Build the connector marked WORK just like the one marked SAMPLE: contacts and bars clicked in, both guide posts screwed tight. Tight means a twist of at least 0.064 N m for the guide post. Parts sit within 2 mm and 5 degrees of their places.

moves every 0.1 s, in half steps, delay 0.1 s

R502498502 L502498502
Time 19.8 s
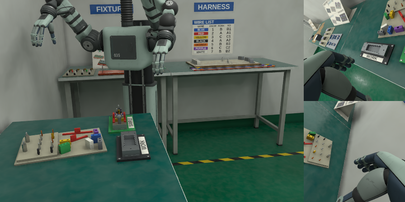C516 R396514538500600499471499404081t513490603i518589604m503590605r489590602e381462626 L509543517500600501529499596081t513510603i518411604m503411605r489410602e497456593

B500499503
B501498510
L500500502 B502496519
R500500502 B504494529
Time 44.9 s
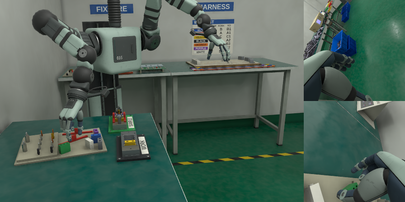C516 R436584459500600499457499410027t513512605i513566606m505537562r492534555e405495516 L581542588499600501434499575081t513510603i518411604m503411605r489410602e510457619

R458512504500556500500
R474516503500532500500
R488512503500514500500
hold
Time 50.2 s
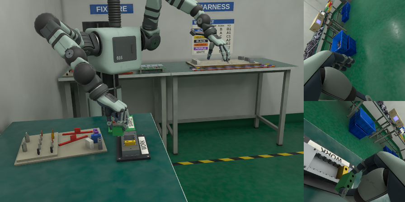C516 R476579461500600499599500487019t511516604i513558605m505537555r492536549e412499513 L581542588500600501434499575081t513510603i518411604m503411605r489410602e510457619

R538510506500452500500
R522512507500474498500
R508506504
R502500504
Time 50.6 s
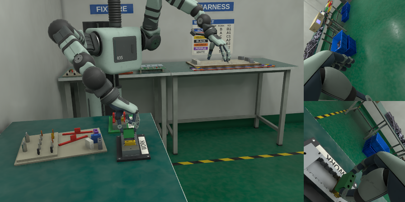C516 R482581462501600499599499512019t511516604i513558605m505537555r492536549e420504512 L581543588499600501434499575081t513510603i518411604m503411605r489410602e510457619

Rt502508499
hold
R500500504
R500504504500504502500
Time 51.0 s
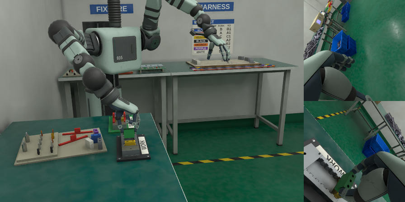C516 R482581462501600499599499511019t512516604i513558605m505537555r492536549e420504512 L581543588499600501434499575081t513510603i518411604m503411605r489410602e510457619

R500506506502508500500
R502508506502508500500
R502508504500506500500
R502508504
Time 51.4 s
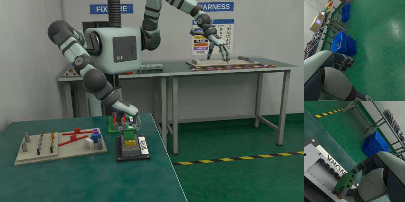C516 R482583462500600500600500506019t512516604i513558605m505537555r492536549e420505511 L581542588499600501434499575081t513510603i518411604m503411605r489410602e510457619

R500510502
R500510502
R500508502i500494499
R500508502
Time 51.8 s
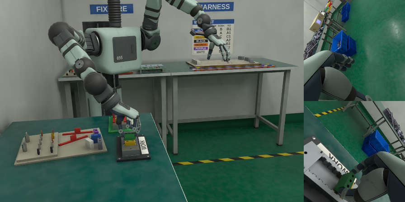C516 R482585462501600500600500506019t512516604i513558605m505537555r492536549e420506511 L581543588499600501434499575081t513510603i518411604m503411605r489410602e510457619

R500510502
R500510502
R500510504
R500510504
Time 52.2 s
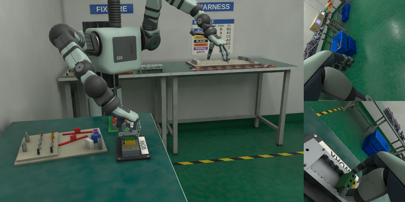C516 R482588462500600500600500506019t512517604i512559605m505537555r492536549e421508511 L581542588499600501434499575081t513510603i518411604m503411605r489410602e510457619

R500510504
R500508504
R500506504
hold
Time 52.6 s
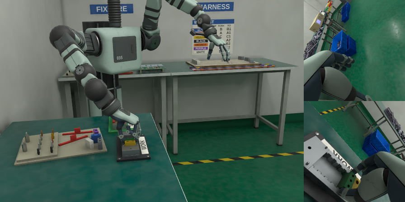C516 R482590462501600500600499506019t512517604i512559605m505537555r492536549e421509511 L581542588499600501434499575081t513510603i518411604m503411605r489410602e510457619

R500498502
hold
hold
R500498504
hold
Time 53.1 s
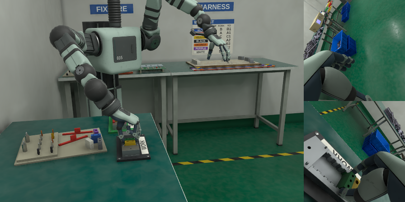C516 R482590462501600500600499506019t512517604i512559605m505537555r492536549e421509511 L581543588499600501434499575081t513510603i518411604m503411605r489410602e510457619

hold
Rt502505499i501495499
Rt500502500i500499500
Rt500499500i500501500
hold
Rt500499500i500501500
Rt500499500i500501500
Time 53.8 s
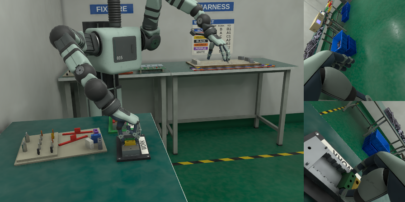C516 R482590462501600500600500506021t511515604i512560605m505537555r492536549e421509511 L581542588499600501434499575081t513510603i518411604m503411605r489410602e510457619

Rt500497500i500504500
Rt500496500i500506500
Ri500506500
Rt500499500i500504500m500500501r500500501
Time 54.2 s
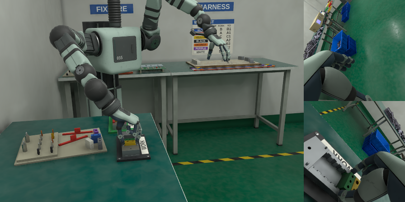C516 R482590462501600500600500506026t511512604i512564605m505537555r492536549e421509511 L581542588499600501434499575081t513510603i518411604m503411605r489410602e510457619

Rt501501500i500501500m500500504r500499504
Rm500500505r500498505
Rm500500505r500499504
Rm500500504r500499503
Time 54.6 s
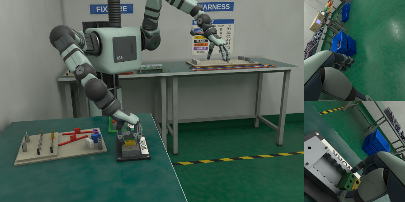C516 R482590462500600500600500506027t512512604i512567605m505537559r492534553e421509511 L581543588499600501434499575081t513510603i518411604m503411605r489410602e510457619

hold
R500496502
R500492502r500500501
R500486504
R500480504
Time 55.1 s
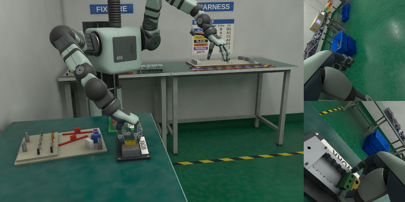C516 R482590462500600500600500506027t512512604i512566605m505537562r492534555e421509511 L581543588499600501434499575081t513510603i518411604m503411605r489410602e510457619

R494476504500504500500
R474478507500518500500
R450480507500536500500
R423486512500556500500
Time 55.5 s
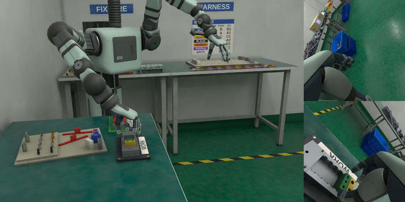C516 R480586462500600500600500501027t512512604i512566605m505537562r492534555e417504512 L581543588499600501434499575081t513510603i518411604m503411605r489410602e510457619

R407490515500570500500
R401494517500576500500
R407498515500574502500
R421504514500566502500e424512528
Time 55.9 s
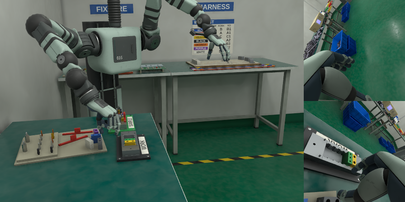C516 R462584465501600500589499455027t512512604i512566605m505537562r492534555e396498517 L581542588499600501434499575081t513510603i518411604m503411605r489410602e510457619

R437508511500552502500
R458512508500532502500
R476514505500516502500
R490508503
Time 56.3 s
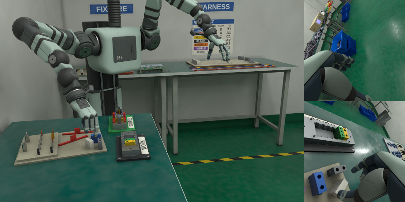C516 R448586467500600500566500425027t512512604i512566605m505537562r492534555e383501522 L581542588499600501434499575081t513510603i518411604m503411605r489410602e511457619

hold
hold
R500498504
R500508502
R502518500
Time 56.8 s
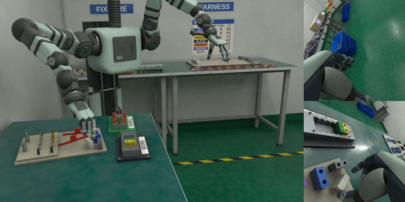C516 R446587467499600500564500423027t512512604i512566605m505537562r492534555e383502522 L581543588499600501434499575081t513510603i518411604m503411605r489410602e511457619

R502520500
R500516502
R500506502500498500500
hold
